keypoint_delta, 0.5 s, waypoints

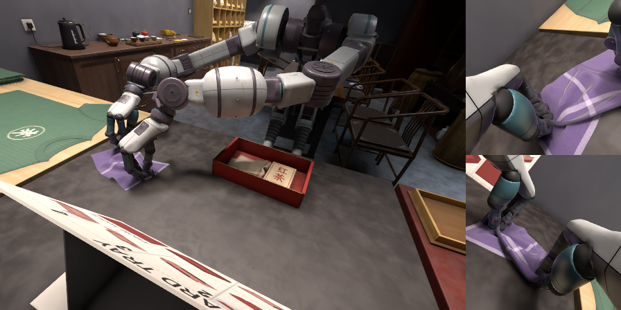R -344 415 637, -8 96 -25, -28 -27 -92, 0, tips 17 47 154, 28 61 154, 6 66 155. L -239 429 510, 0 100 0, 68 0 73, 0, tips 22 -44 154, 32 -62 155, 6 -62 154. Base. Camera 1271, 5 56 83, 100 -10 0

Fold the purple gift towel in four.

R490484488502501508503502508t507528490i501483493m500491495 L499485500t502473490i497516493m501508496 B500500500
